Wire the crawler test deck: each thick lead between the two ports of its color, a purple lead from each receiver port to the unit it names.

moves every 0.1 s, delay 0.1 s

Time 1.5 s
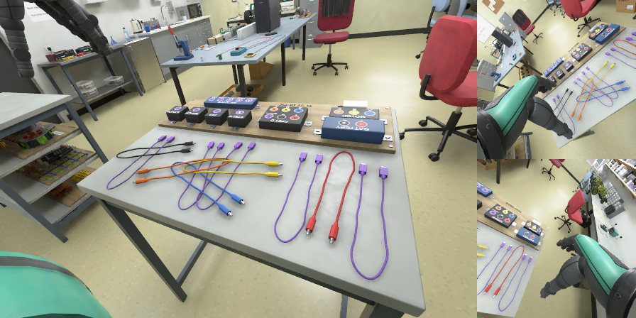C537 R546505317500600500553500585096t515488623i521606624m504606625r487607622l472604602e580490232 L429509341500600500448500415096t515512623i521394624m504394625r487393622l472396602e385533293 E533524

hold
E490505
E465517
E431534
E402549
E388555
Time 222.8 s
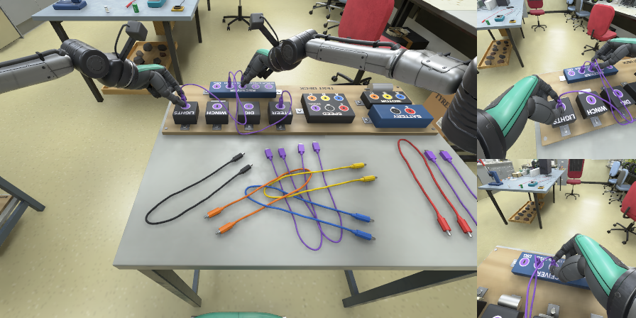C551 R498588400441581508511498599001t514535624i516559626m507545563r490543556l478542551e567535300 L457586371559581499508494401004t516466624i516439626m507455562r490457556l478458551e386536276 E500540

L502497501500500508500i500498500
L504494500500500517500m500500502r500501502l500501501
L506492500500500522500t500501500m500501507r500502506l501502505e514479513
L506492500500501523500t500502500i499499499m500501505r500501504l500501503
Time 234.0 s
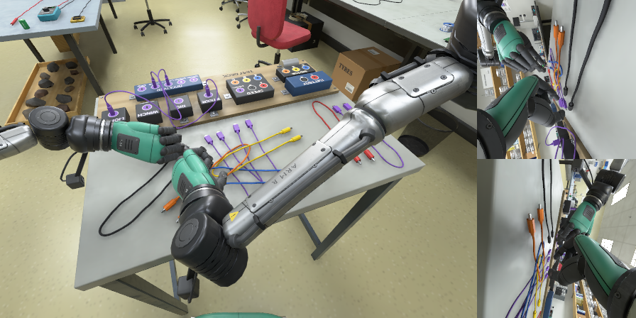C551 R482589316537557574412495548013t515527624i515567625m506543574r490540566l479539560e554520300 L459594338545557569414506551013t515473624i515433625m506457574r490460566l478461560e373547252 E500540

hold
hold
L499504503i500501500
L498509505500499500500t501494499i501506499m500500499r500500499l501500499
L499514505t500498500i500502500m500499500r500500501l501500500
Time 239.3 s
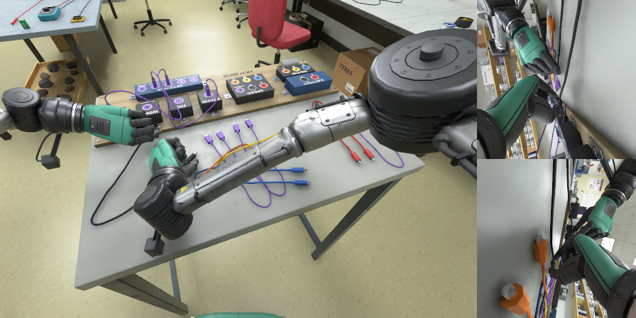C551 R465600332539556573414495550006t514532623i516563625m506544574r490540566l479539559e543535301 L442593349543557570413505550000t515463624i516441625m506455563r490457557l478459552e374548253 E500540

Rt502498501i500501500m500500501r500500501
R501503500499500500500t503504500i501495499m500500498r499500498l500500499 Lt500494498
Rt503508499i501491498m500500497r500500497l500500497
Rt503506499i501493499m500500497r500500497
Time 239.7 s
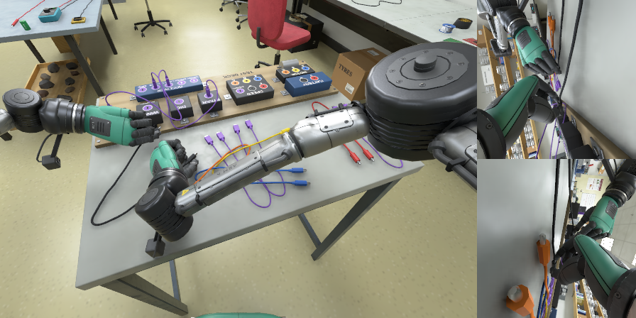C551 R465600332539556573414494550006t513533623i515563625m506544574r490540565l479539559e543537301 L442593349543557570413505550000t515463623i516441625m506455563r490457557l478459552e374548254 E500540

Rt503509497i502489497m500500497r500500497l501500497
Rt503511496i502485495m500500497r500500497
Rm500500497r500500497l501501498
Rm500500497r500500497l500501498
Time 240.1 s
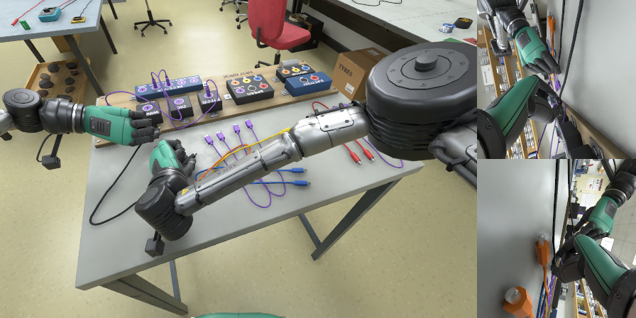C551 R465600332539556573414494550000t514539622i515561625m506544570r490540561l479539555e544537301 L442593349543557570413505550000t515463623i516441625m506455563r490457557l478459552e374548254 E500540

Rm500500497l500500498
Rm500500497r500501497l500501498
Rm500500497
Rm500500497l500501499
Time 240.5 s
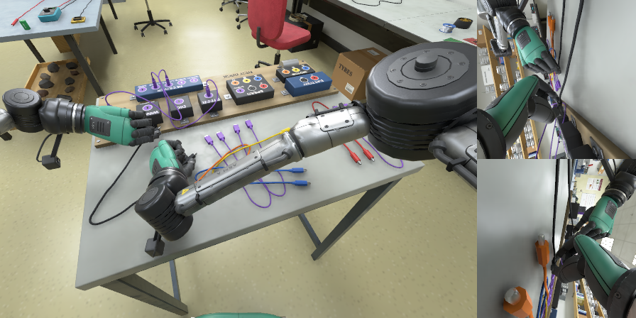C551 R465600332539556573414494550000t514539622i516561625m507544566r490540558l479540553e544537301 L442593349543557570413505550000t515463623i516441625m506455563r490457557l478459552e374548254 E500540

hold
Ri503485495m500501498r499501499l500501499
hold
R501501499 L500498500
R500493498497500501500r500502499 L499491498497500501500
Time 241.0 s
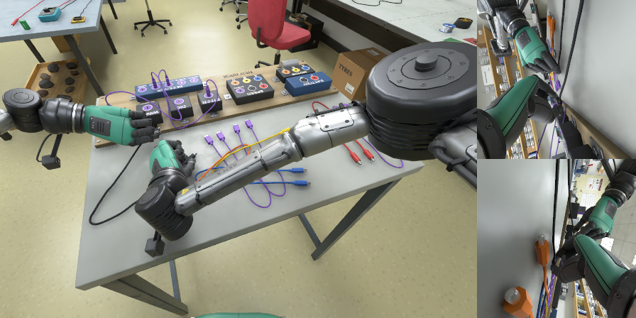C551 R465600332539556573414494550000t514539622i516560625m507545562r490542556l478542551e544537301 L442593349543557570413505550000t515463623i516441625m506455563r490457557l478459552e374548254 E500540

R498482496494500503500 L498482495494500503500
R496468495489500507500t501509498i501488496 L496470492488500508500
R495458492484500510500t500504499i500494498 L495461490481500512500
R495448491478500513500i500496498e526481500 L494451490475500515500t500493498e506479520
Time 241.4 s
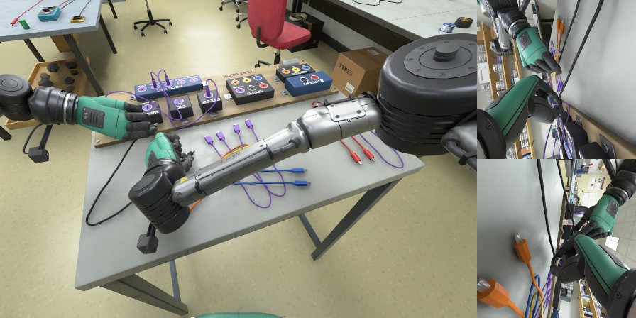C551 R464594330536563568414494551000t514537623i517558624m507545562r490543556l478542551e547534301 L441587347541564565413505550000t515463623i516441625m506455563r490457557l478459552e374545253 E500540

R494441490474501516500t501504499i501497499m500500501e527482499 L493447489471499516500t501491497i501508497e511477528
R494436490473502519500t501506498i501495498e524487498 L492444490469496516500t501490497i501510497r500500499
R495434491473504520500t501508498i501492498e520491497 L495444491468492514500t501488496i502512496l501499499
R503435497475508521500t501509497i501491497e519494497 L505447498469487510500t501487495i502513495
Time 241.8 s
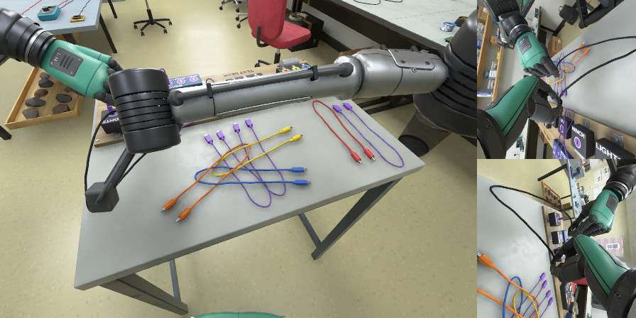C551 R461573325521588543416494554000t514537623i516559624m507545563r490543556l478542551e557527301 L437568342525590536411506546000t515463623i516441625m506455563r490457557l478459552e377536262 E500540

R513440507478511521500t501511497i501489497e523496496 L516453508471483506500t501485494i502515494
R530461524483513518500t501512496i502487496e532505494 L528471521475477501500
R543479540487513515500i502487495e539511491 L536484530480473498500t501488496i502512496m500499499
R551494548490514513500t501511496i502488496e540516489 L539495534485469495500t501490497i502511497
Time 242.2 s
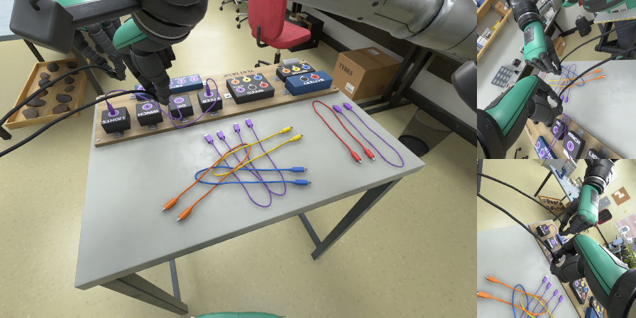C551 R465551327499599512426491567000t514537623i516559625m507545563r490543556l478542551e567526299 L442550343513599502403513522000t514462623i516441625m506455563r490457556l478458551e387528277 E500540

R552499549492515512500t501506498i501494498m500500499e536516488 L539499534489468493500t501488496i502512496
R551501548494516511500t501503499i501497499e531513488 L538500534492466492500t502487495i503515495
R550501547495517510500m500501500e526510488 L538501534493466492500t502486494
R551501547496518509500t501505499i501495499m500500501r500500501e522509489 L539501534493466492500t502485494i502516494
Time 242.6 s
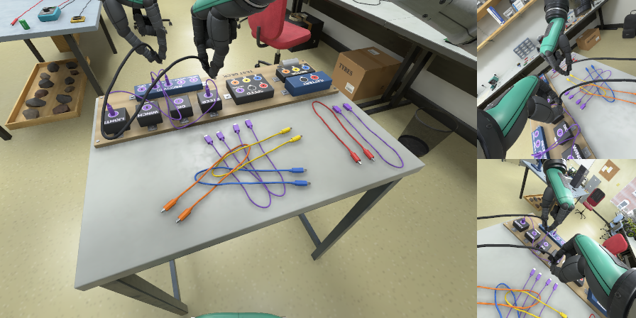C551 R484549346483598502443489581000t514537623i516559625m507545562r490543556l478542551e582532295 L457549357523597492405520476000t514462623i516441625m506454562r490457556l478458551e394527283 E500540

R551500548496519509500l500500501e517506490 L540500534494466491500
R551501548497519509500e513505492 L540501533494466492500
R551500547498519508500e510503494 L539500533494465492500
R551501547498519508500t501506498i500494498e506503496 L539501532494465492500
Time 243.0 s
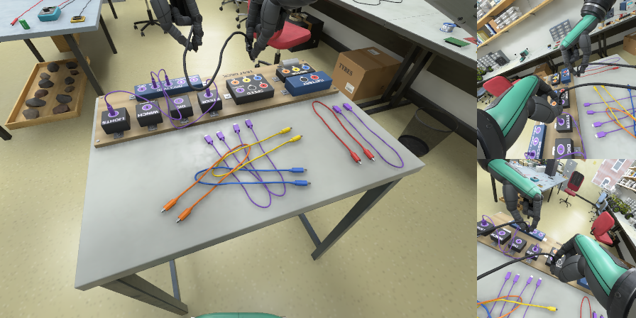C551 R503549365470595502467488594000t514537624i516559625m507545563r490543557l478542551e589535291 L473549371536593495428524435000t515462623i516441625m506454562r490457556l478458551e399525286 E500540

R551501547497519508500t501508497i501492497r500500499e502503498 L539502532494466492500
R550500547497519509500t501510497i501490497l500500499e497500502 L540500533494466492500
R549502546498519508500t502511496i502489496e493499505 L540503533493465492500
R549503546498519508500t502513496i502488496e489497507 L538509531493465492500
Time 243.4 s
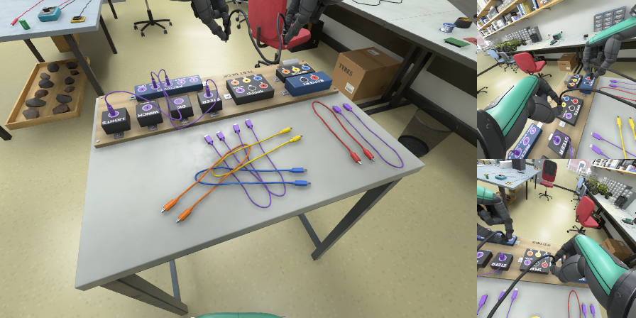C551 R521549383462592506490490599000t514537623i516559625m507545563r490543556l478542552e590536290 L486549382544589503462522410000t515462623i516441625m506454562r490457556l478458551e409518291 E500540

R548508545498519508500t502514495i502486495 L535519528494466492500
R540525537498519508500 L526533521494466492500
R529542528498519508500t502515495i502485495 L517543513494466493500e539508509
R515552515498518507500m500500499 L508549506494466493500e528517507
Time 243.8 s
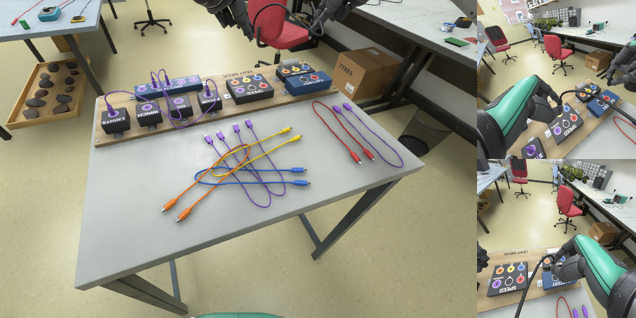C551 R541554403453587514520495598000t513538623i516558625m507545563r490543556l478542551e585536293 L502556396550585518515512402000t515462623i516441625m506454562r490457556l478458551e429512296 E500540

R505550505498515506500 L503550501494468493500e526521508
R500543499499510504500 L501545499496476494500e519518504
R499534499500506502500t503510497i502490496 L501536498497485497500e514519504
R499522499t502505498i501494498 L500525499t501488496i502513495e506517503
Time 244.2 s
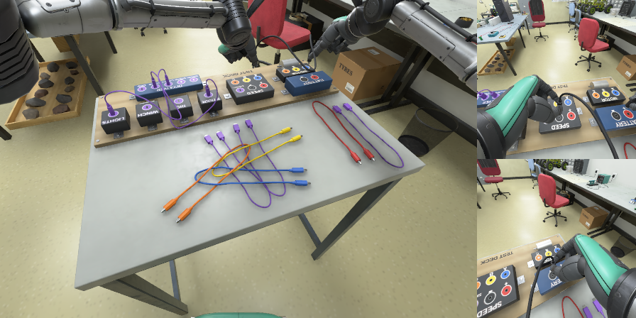C551 R545573407449583521540501592000t513538623i516558625m507545562r490543556l478542551e585544292 L504574397547582531553501415000t515462623i516441625m506454562r490457556l478458551e439519299 E500540

R499515499m500500501 L500516499t501493498i502508498e501514502
Ri501494498 L499507500t501495498i501507498m500500501
Rl501500501 Lt501494498i501506498
L500500499m500501501l500500501
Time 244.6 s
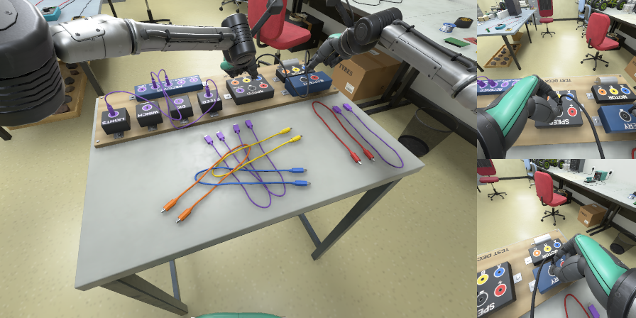C551 R545580407449583523542501591000t514537623i516558625m507545563r490543556l478542551e586547291 L504582397546583533558500419000t514462623i516441626m506454562r490457556l478458551e440524300 E500540

R500500500
hold
hold
R500501498501500502500 L499502499501500499500
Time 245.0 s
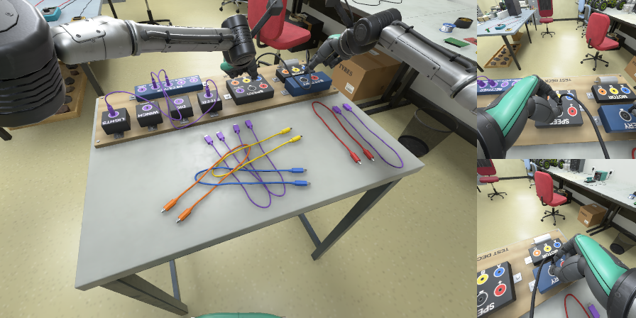C551 R545581407449583523542501591000t514537623i516558625m507545563r490543556l478542551e585547292 L504582397546583533558500419000t514463623i516441625m506455563r490457556l478458551e440524300 E500540

R500503497503500503500 L499505498501500498500
R500505496504500503500 L498507498501500497500
R499504497504499503500 L499506498
R500504498 L498506498500500498500
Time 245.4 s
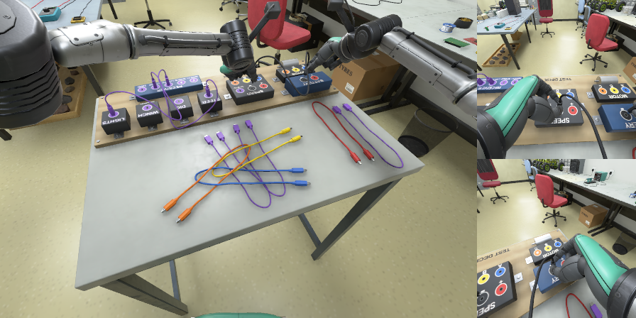C551 R545582406447581525542499591000t514537623i516558625m507545563r490543556l478542551e588549290 L504584397548581533558499419000t514463623i516441625m506455563r490457556l478458551e439525300 E500540

R500504499501500501500 L499506497500500498500
R500505500 L499505498
R500504500 L500505499501500499500
L500504500
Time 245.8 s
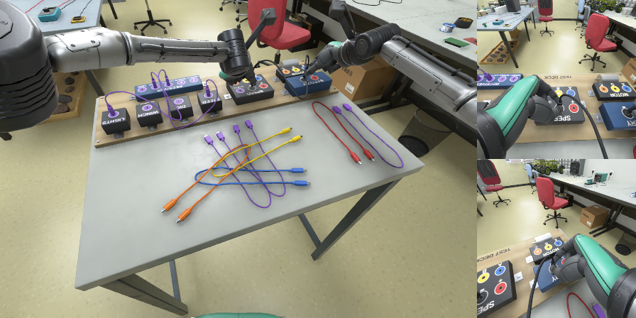C551 R545584406445579527542498591000t514537623i516558625m507545563r490543556l478542551e589551289 L504587396550580534558498419000t514463623i516441625m506455563r490457556l478458551e437526300 E500540

R500502499t501508498 L500504500
Rt501509497i501492497
Rt501511497i501490497
Rt501512496i502488496 L500502501t501491498i501508498
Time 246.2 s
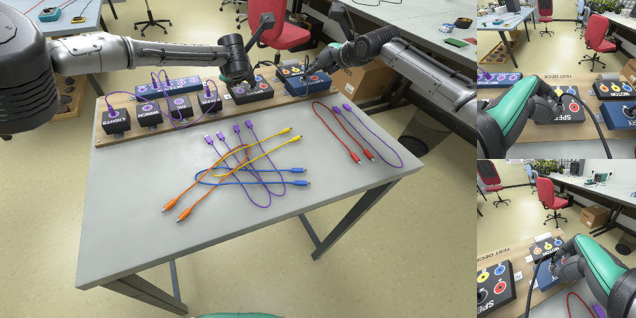C551 R545584406445579527542498591000t514537623i516559625m507545563r490543556l478542551e589551289 L504588396550579534558499419000t515463623i516441625m506455563r490457556l478458551e437527300 E500540

Rt501514495i502487495 Lt501490497i502510497
Rt502515495i503485494l500500499 Lt501488496i502512496
L500501500i502513496
Lt500486495i502514495
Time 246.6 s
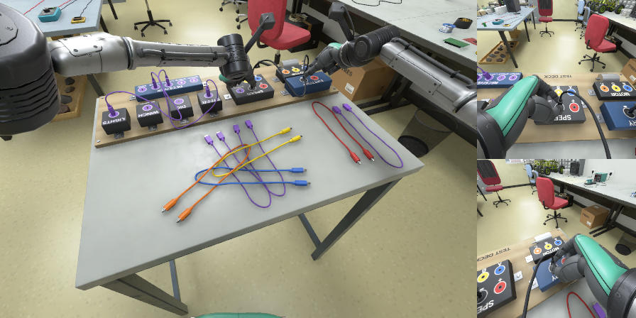C551 R545584406445579527542498591000t514538623i516558625m507545563r490543556l478542551e589551289 L503588396550579534558499419000t516462623i516441625m506455563r490457556l478458551e437527300 E500540

Li502515495l500500499
Lt500484494i502516494
R500503501t501516494i501484494 L501503500t501484494i503517494
R499505501 L501505501
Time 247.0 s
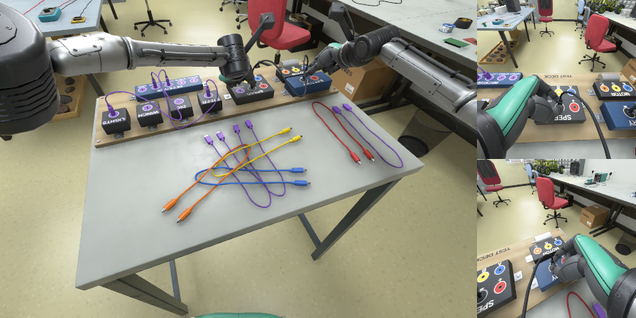C551 R545584406445579527542498591000t515538624i517558625m507545563r490543556l478542551e589551289 L503588396550579534558499419000t515462623i516441625m506455563r490457556l478458551e437527300 E500540

R499508501i502484494 L501508501
R499510501t502516494 L501509501i501517493
R499511502 L501511501
R499512502 L501512502
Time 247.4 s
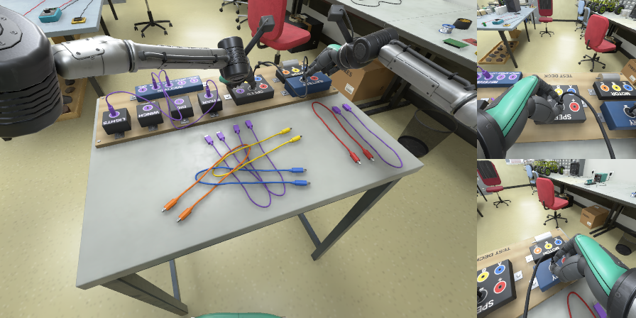C551 R545585407445579528542497591000t514538623i516558625m507545563r490543556l478542551e589551290 L504589397550579535558499419000t516462623i517442626m506455563r490457556l478458551e438528301 E500540

R500513502
R500512501
hold
hold
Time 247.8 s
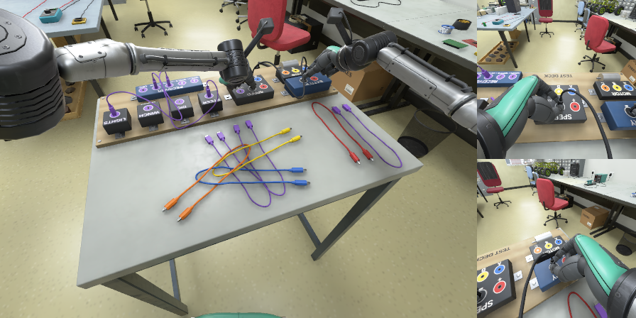C551 R545585407445578528542497591000t516538623i516558625m507545563r490543556l478542551e588552290 L503590397550579535558499419000t517462623i516442625m506455563r490457556l478458551e438529301 E500540

R500508501t500514495i503485495 L501508501t499485495i503514495
R499505501t500506498i501493498 L501506501t499493498i501507498
R499502501t500499500i499500500 L501504501t500501500i499500500
R499500500i499501500 L501502501t500501500i499499500
